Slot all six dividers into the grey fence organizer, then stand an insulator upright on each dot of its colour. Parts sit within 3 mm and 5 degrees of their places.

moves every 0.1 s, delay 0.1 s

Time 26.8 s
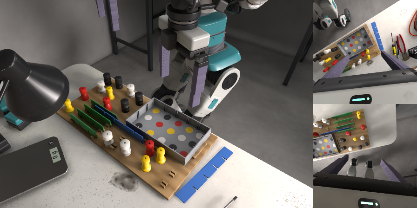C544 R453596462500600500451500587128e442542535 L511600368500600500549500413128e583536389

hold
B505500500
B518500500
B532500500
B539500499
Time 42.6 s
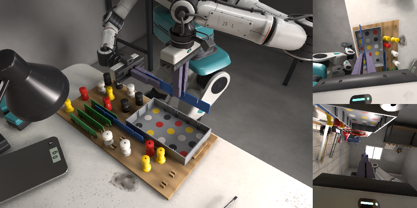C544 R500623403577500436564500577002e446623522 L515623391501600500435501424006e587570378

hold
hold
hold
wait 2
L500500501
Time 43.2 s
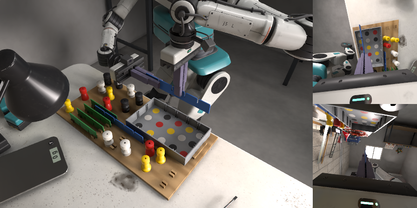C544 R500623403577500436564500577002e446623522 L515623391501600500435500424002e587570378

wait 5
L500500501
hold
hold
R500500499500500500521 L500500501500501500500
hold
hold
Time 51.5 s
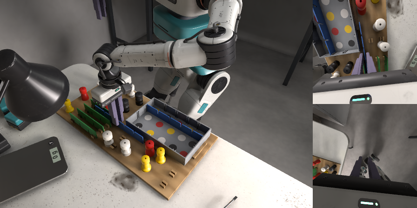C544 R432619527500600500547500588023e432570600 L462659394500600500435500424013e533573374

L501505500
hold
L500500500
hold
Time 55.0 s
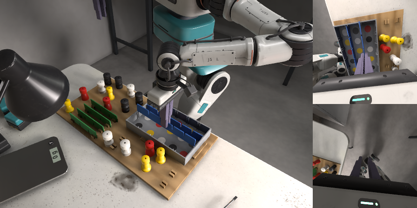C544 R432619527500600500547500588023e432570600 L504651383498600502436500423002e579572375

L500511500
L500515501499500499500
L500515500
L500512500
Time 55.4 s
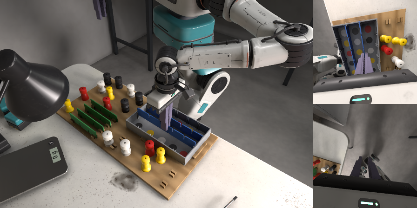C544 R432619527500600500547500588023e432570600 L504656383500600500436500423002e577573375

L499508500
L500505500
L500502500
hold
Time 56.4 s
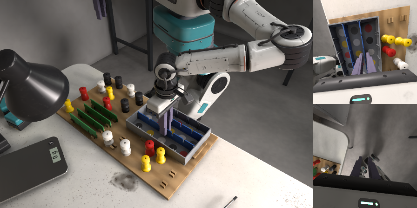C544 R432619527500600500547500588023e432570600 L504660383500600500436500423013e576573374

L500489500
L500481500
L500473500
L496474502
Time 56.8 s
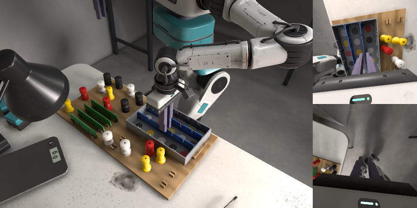C544 R432619527500600500547500588023e432570600 L504654383500600500436500423013e577573375

L488483504
L475491508
L461494512
L451495516
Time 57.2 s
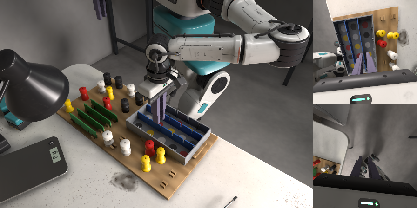C544 R432619527500600500547500588023e432570600 L496647386500600500436500423013e572572373

L447496518
L446498519
L445499519e441486506
L445500518e443487510
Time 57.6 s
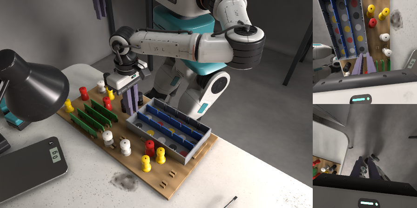C544 R432619527500600500547500588023e432570600 L473646394501600500436501423013e547571371

L445501518e444495515
L449504518
L454504515
L464505512
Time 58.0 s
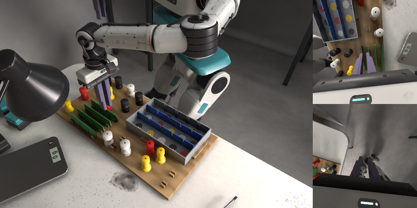C544 R432619527500600500547500588023e432571600 L450646402501600500436501423013e522568378

L477507508
L488507503
L495507501
L499506500
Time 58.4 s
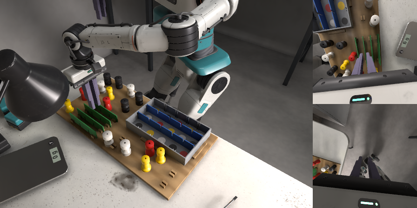C544 R432619527500600500547500588023e432571600 L441649405501600500436500423013e511570383

hold
hold
hold
L500506500
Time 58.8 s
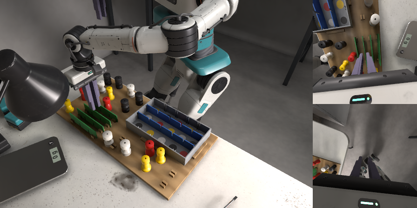C544 R432619527500600500547500588023e432571600 L441650405500600500436500423013e511571383

L500512499
L501516499
L501517500
L500516501500501500500
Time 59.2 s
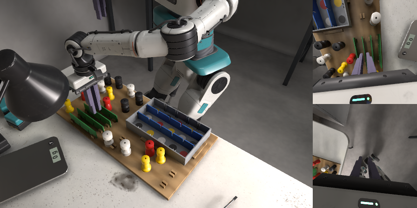C544 R432619527500600500547500588023e432571600 L441655405500600500436500423013e511573383

L500513500500501500487
L500509500
L500504500e498498501
hold
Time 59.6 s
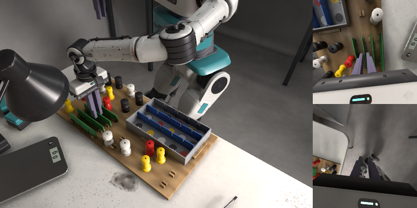C544 R432619527500600500547500588023e432571600 L441660405500600500435500424013e511576384

hold
hold
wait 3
L500490500
L500478500
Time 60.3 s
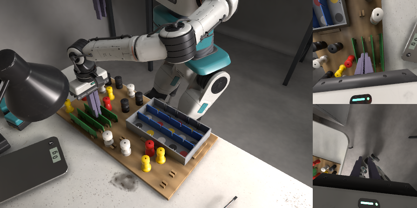C544 R432619527500600500547500588023e432570600 L441660405500600500435500424002e511575384

L500465500
L501459500
L506470499500505500500
L514486499500512500500
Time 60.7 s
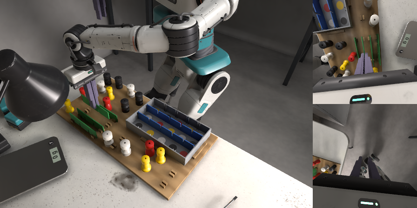C544 R432619527500600500547500588023e432570600 L441647405500600500435500424002e512569383

L526495497500522499500e521494489
L537496495500532499500e532494485
L544497495501537499500
L545498495501538499500
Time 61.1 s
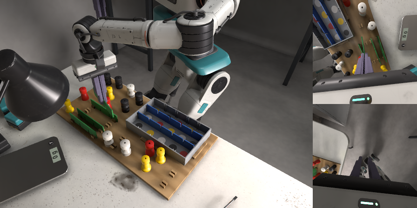C544 R432619527501600500547500588023e432571600 L452642404500600499414499448002e522566378

L545500495500539499500
L546501495500539500500
L546501495500539499500e544500493
L545502495500538499500e544501496
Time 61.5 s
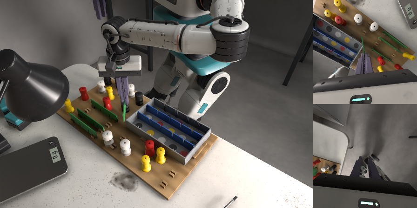C544 R432619527501600500547500588023e432571600 L472642401499600500400499505002e541568372

L540503496500535499500e539502499
L534504497501530499500
L524504497500522499500
L515505498500513499500
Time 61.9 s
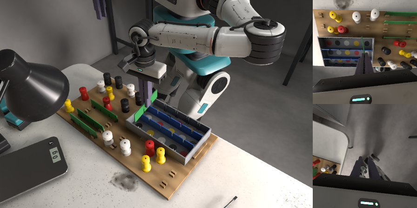C544 R432619527501600500547500588023e432571600 L489643399500600500416500554002e559569371

L507506499500506499500
L502506500
L500504500
hold
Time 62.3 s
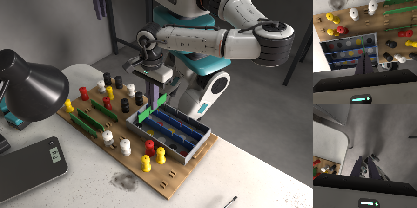C544 R432619527500600500547500588023e432571600 L493646399501600500424501565002e563570371

hold
L499506500
L499512500
L500513500
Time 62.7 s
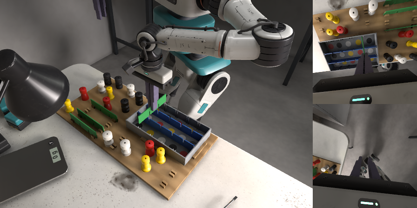C544 R432619527500600500547500588023e432571600 L493647399501600500423501564002e562570371

L500511500500500501500
L500513500
L500517500
L500517500
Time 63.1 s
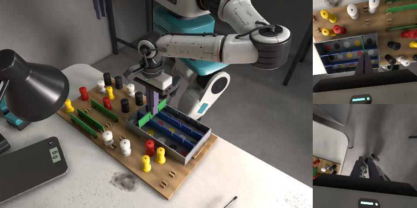C544 R432619527500600500547500588023e432571600 L493653399500600500423500564002e562572371

L500514500
L500509500
L500506500
hold
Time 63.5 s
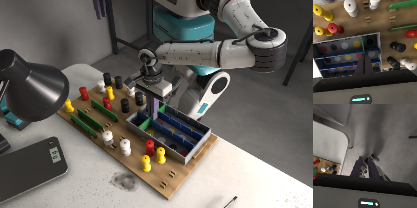C544 R432619527500600500547500588023e432571600 L493659399500600500423500564002e561574371

hold
L500501500500500500511
hold
hold
hold
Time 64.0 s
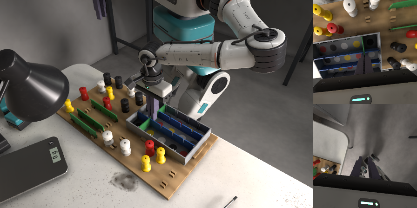C544 R432619527500600500547500588023e432571600 L493660399500600500423500564009e561574371

L500499500
L500493500
L500485500
L500477500
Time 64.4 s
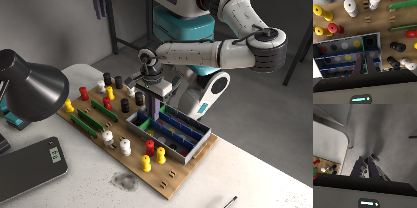C544 R432619527500600500547500588023e432571600 L493658399500600500423500564013e561574371

L499472500500499500500
L492478499500494500500
L483488498500488499500e481492499
Re501497501 L468493497500478499500
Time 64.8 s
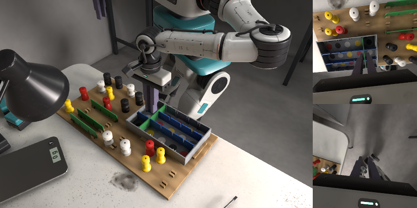C544 R432619527500600500547500588023e432571600 L491648398500600500419500559013e561571371

L455494495500468500500
L448496495500463501500
L446498494500462501500
L445498494500461500500
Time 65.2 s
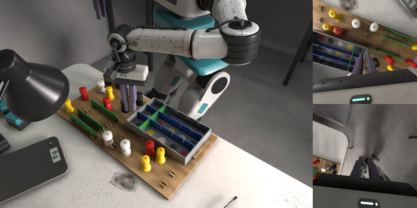C544 R432619527500600500547500588023e432570600 L471646397500600500401500515013e544568372

L445499494500461500500
L446501495499461501500e452499517
L447503494499462501500e454501520
L451504494499465501500e458503522
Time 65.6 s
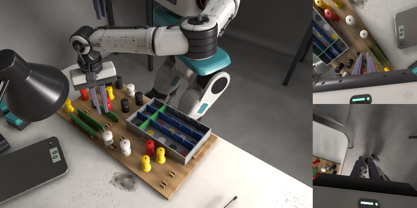C544 R432619527500600500547500588023e432570600 L447645394501600500410501457013e522569378

L458506495499470501500
L471507496499479501500
L482507497499487501500
L492507498499494501500
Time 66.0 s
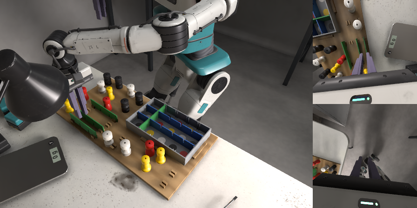C544 R432619527500600500547500588023e432570600 L431648393501600501433501426013e506571387

L498506499
L500504499
hold
hold
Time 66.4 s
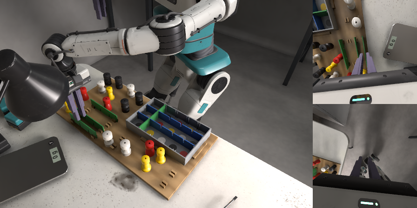C544 R432619527500600500547500588023e432570600 L430650392500600500436500423013e504572389

hold
L500506500
L500513500
L501517500
L500517500
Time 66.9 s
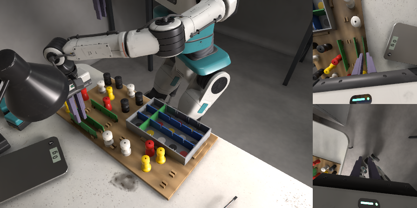C544 R432619527500600500547500588023e432570600 L430654392500600500436500424013e504574389

L500515500
L500512500500500500487
L500509500
L500505500
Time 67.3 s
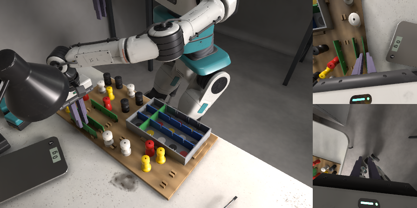C544 R432619527500600500547500588023e432570600 L430660392500600500436500423013e503577389

hold
hold
hold
hold
hold
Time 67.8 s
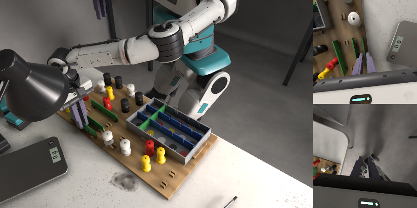C544 R432619527500600500547500588023e432570600 L430661392500600500436500424003e503578389

hold
L500490500
L500478500e501486498
L500464500e502479496
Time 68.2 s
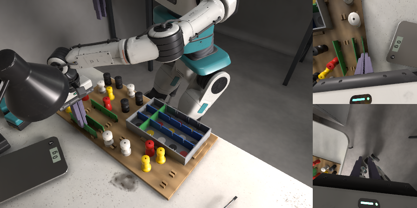C544 R432619527500600500547500588023e432570600 L430659392500600500436500424002e504577389

L502459500500499500500
L509471500500494500500
L519486500500488500500
L537495499501478499500
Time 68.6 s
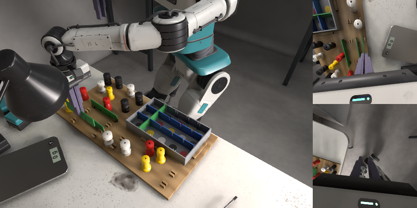C544 R432619527501600500547500588023e432570600 L432644392500600499439499421002e506569387

L552496498501468500500
L560497497501463500500e554492475
L563498498501461499500
L564499499501461499500
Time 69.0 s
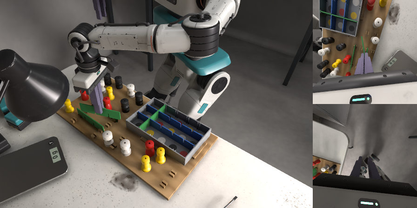C544 R432619527501600500547500588023e432570600 L452642391499600499477499403002e526566376

L565501498501461499500
L565502498501460499500
L563502498501461498500
L557503498500465498500
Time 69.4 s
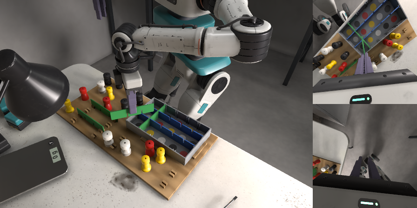C544 R432619527501600500547500588023e432570600 L480642391499600500536500407002e553567371

L549504498500470499500
L535505499501478499500
L521505499501487499500
L510506500500494499500
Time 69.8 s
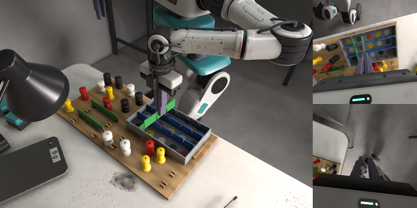C544 R432619527501600500547500588023e432570600 L501644390499600500573500432002e574571374

L503507500
hold
hold
hold
